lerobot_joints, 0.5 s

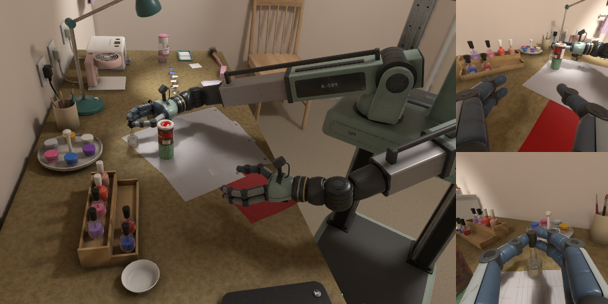R joints 71 71 197 98 -60 -20, 475 -772 86, 98 -21 -4, -21 -98 -2, 9, tips 0 -13 145, 12 14 147, -12 13 146. L joints -37 74 124 89 -39 -10, 517 -379 96, 21 -95 -23, -98 -21 0, 80, tips 0 49 145, 12 -48 147, -12 -48 147. Torso joints 544. Camera 1099 -67 656, -70 -41 -58, -55 83 8
{"right_j1.pos": 71.3, "right_j2.pos": 70.6, "right_j3.pos": 196.6, "right_j4.pos": 98.5, "right_j5.pos": -60.4, "right_j6.pos": -19.8, "right_grip.pos": 7, "right_thumb_x.pos": 0.0, "right_thumb_y.pos": -12.7, "right_thumb_z.pos": 145.5, "right_index_x.pos": 11.5, "right_index_y.pos": 13.6, "right_index_z.pos": 146.8, "right_middle_x.pos": -11.5, "right_middle_y.pos": 12.6, "right_middle_z.pos": 146.3, "left_j1.pos": -37.1, "left_j2.pos": 73.8, "left_j3.pos": 124.5, "left_j4.pos": 89.1, "left_j5.pos": -39.4, "left_j6.pos": -9.7, "left_grip.pos": 63, "left_thumb_x.pos": 0.0, "left_thumb_y.pos": 49.2, "left_thumb_z.pos": 145.1, "left_index_x.pos": 11.5, "left_index_y.pos": -48.1, "left_index_z.pos": 146.6, "left_middle_x.pos": -11.5, "left_middle_y.pos": -47.7, "left_middle_z.pos": 146.8, "t1.pos": 543.5}

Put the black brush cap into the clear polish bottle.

{"right_j1.pos": 71.4, "right_j2.pos": 69.3, "right_j3.pos": 201.5, "right_j4.pos": 99.1, "right_j5.pos": -60.6, "right_j6.pos": -21.2, "right_grip.pos": 0, "right_thumb_x.pos": 0.0, "right_thumb_y.pos": 4.9, "right_thumb_z.pos": 136.9, "right_index_x.pos": 11.5, "right_index_y.pos": -0.9, "right_index_z.pos": 140.9, "right_middle_x.pos": -11.5, "right_middle_y.pos": -1.4, "right_middle_z.pos": 140.6, "left_j1.pos": -37.1, "left_j2.pos": 73.8, "left_j3.pos": 124.5, "left_j4.pos": 89.1, "left_j5.pos": -39.4, "left_j6.pos": -9.7, "left_grip.pos": 64, "left_thumb_x.pos": 0.0, "left_thumb_y.pos": 49.9, "left_thumb_z.pos": 145.6, "left_index_x.pos": 11.5, "left_index_y.pos": -48.5, "left_index_z.pos": 146.9, "left_middle_x.pos": -11.5, "left_middle_y.pos": -48.3, "left_middle_z.pos": 147.0, "t1.pos": 543.5}
